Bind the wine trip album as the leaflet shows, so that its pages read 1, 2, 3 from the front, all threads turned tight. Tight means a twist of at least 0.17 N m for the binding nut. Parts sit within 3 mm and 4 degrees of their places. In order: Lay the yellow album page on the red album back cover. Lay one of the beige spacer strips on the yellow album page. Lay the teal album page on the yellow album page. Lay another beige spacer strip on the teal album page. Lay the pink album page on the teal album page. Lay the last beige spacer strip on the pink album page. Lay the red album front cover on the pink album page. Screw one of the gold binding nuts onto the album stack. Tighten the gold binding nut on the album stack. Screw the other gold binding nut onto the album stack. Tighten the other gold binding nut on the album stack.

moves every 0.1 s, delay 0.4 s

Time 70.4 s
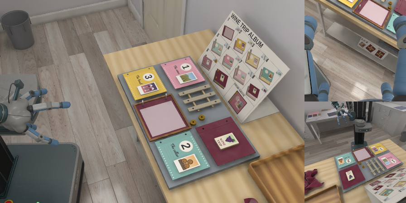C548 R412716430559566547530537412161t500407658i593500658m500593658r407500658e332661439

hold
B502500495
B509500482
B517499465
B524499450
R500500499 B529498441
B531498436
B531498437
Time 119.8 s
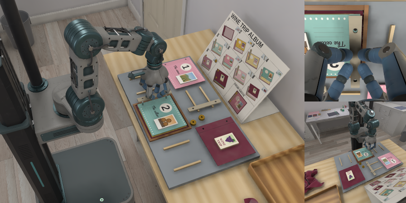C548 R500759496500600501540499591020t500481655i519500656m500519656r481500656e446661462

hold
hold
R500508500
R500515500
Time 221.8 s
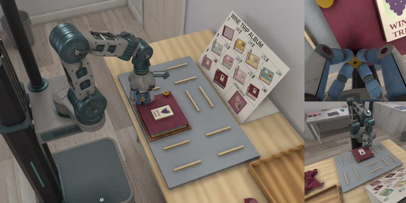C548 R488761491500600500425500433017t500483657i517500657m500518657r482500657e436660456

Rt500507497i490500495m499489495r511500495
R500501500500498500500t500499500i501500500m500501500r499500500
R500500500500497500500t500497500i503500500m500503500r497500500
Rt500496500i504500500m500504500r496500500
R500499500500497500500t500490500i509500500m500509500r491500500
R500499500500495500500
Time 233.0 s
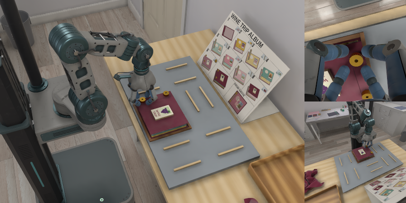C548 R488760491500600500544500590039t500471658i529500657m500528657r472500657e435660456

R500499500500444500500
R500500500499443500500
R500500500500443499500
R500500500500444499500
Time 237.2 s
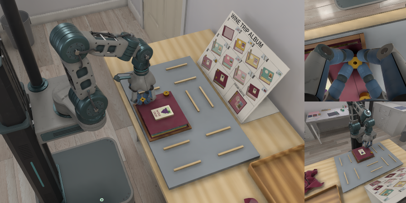C548 R487762491500600500567500574017t500483657i517500657m500518657r482500657e435660456

R499500499500557500500
R500499500500557500500
R500499500500557500500
R500499500500558500500
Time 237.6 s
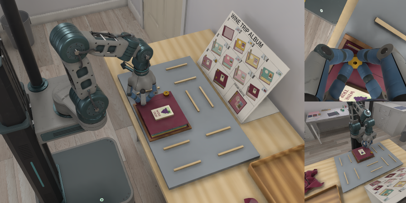C548 R488762491499600500599501488017t500483657i518500657m500518657r482500657e436660456

R500500500500558500500
R500499500501557500500
R500499500501557500500
R500499500500555501500
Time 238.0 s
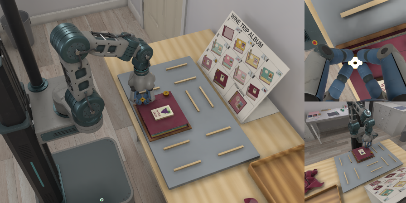C548 R488762491500600500558500418017t500483657i518500657m500518657r482500657e436660456

R499499500500542501500
R499499500500527500500
R499499500500519500500
R500499500500518500500
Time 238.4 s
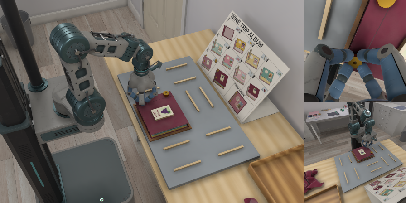C548 R488762491500600501477501403017t500482657i518500657m500518657r482500657e436660456

R500499500500518500500
R500499500500518500500
R500499500500512500500e497502503
hold
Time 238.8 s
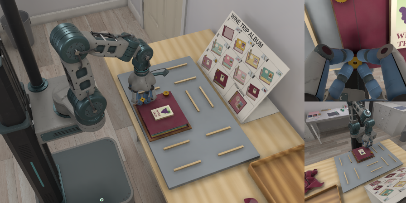C548 R488762491500600501440501420017t500482657i518500657m500518657r482500657e436660456

R499500501
hold
hold
Rt500514493i479500488m499478487r522500487
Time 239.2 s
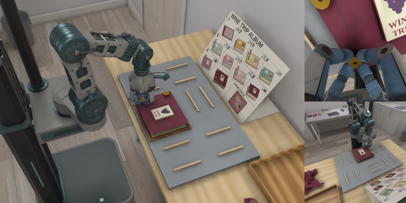C548 R488762491500600501424501434017t500482657i517500657m500518657r482500657e435661456

R500499500500498500500t500506498i491500496m500490496r510500496
Rt500499500i501500500m500501500r499500500
R500498500500497500500t500497500i503500500m500503500r497500500
R500498500500496500500t500496499i504500499m500504499r496500499
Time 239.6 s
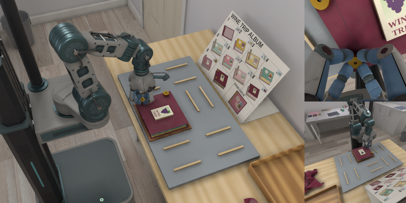C548 R488762491500600501425501434017t500482657i518500657m500518657r482500657e435661456

R500498500500492500500t500491500i509500500m500509500r492500500
R500498500500474500500m500507500e503498496
R500499500500455499500i506500501
R499500499500446499500r498500500
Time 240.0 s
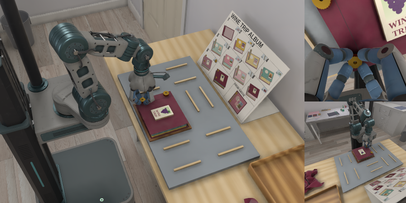C548 R488761491500600501427501432023t500480657i520500657m500521657r479500657e435661456

R501500501500444500500
R500500501500443500500
R499499500500443499500
R500500500500444499500
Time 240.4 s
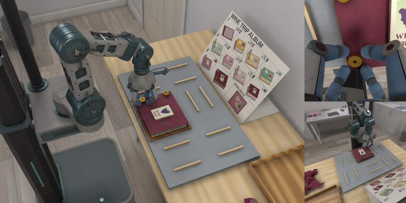C548 R487761491500600501465501406038t500471657i528500657m500528657r472500658e435660455

R500500500500444500500
R500500500500444500500
R500500500500443500500
R500500500500443500500
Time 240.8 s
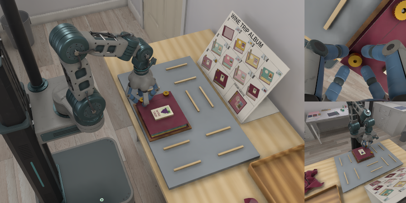C548 R487760491500600501546500411038t500471658i528500657m500528657r472500657e435660455

R500500500500444499500
R500500500500444499500
R500500500500443500500
R500500500500443500500
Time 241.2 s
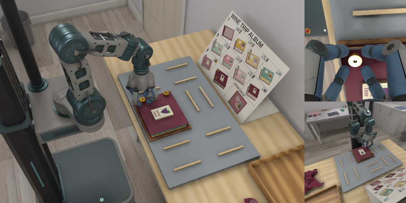C548 R487761491500600501597501475038t500471658i528500657m500528657r472500657e435660455

R500500500500444499500
R500500500500444499500
R500500500499443499500
R500500500499443499500
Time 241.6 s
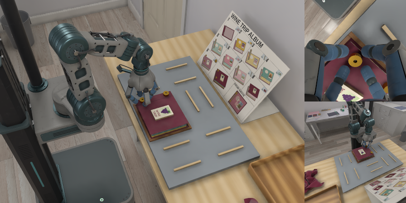C548 R487761491500600501589500546038t500471657i528500657m500528657r472500657e435660455

R500500500500444500500
R500500500500444500500
R500500500500444499500
R500499500500443499500
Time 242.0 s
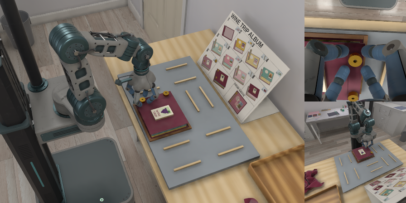C548 R487761491500600501515499599038t500471657i528500657m500528657r472500657e435660455

R500499500500443499500
R500500500500444500500
R500500500500444500500
R500500500500444499500
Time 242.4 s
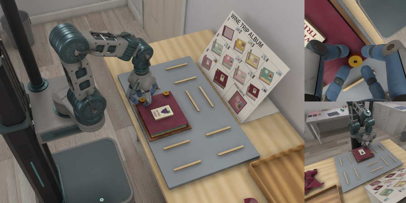C548 R487761491500600501437499578038t500471657i528500657m500528657r472500657e435660455

R500500500500446499500
R500500500500460499500
R500500500500476500500
R500500500500489500500
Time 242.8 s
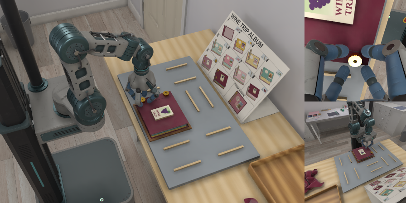C548 R488761491499600501400499506038t500471657i528500657m500528657r472500657e435660455

hold
hold
R500500500500500500500
hold
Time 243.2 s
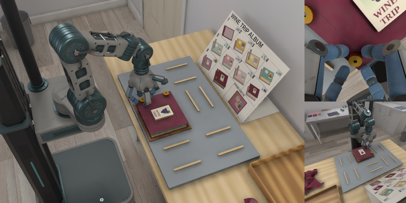C548 R487761491500600501410500456038t500471657i528500657m500528657r472500657e435660455

Rt500505500i495500500m500496500r505500500
R500502500500501500500
R499503500500502500500t500505500i495500500
R499502500500503500500t500505500i495500500m500496500r505500500
Rt500505500i495500500m500496500r505500500
R501500500500502500500t500505500i495500500m500496500r505500500
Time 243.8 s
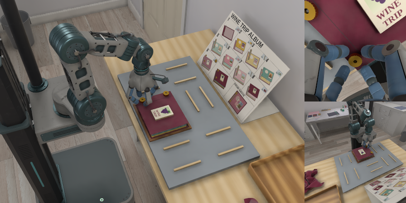C548 R488761491500600501411500455032t500475658i525500657m500526657r475500657e436660456

R501500500500503500500t500500499i495500500m500496500r505500500
R500500500500503500500i500500499m500496501r500500499
R500500500500502500500t500505498i494500497m500496498r506500497
R500500500500503500500t500512495i484500492m500487493r516500492
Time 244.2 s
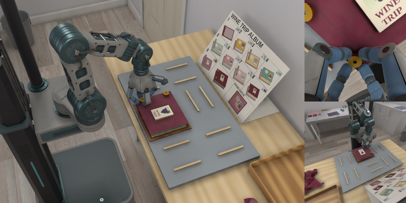C548 R487761491500600501409500458023t500479658i521500658m500522657r479500658e436660456

R500500500500508500500t500518492i475500486m500478487r525500486
R500500500500526500500t500518491i473500484m500475485r527500484
R500500500500546500500
R499499500500556500500
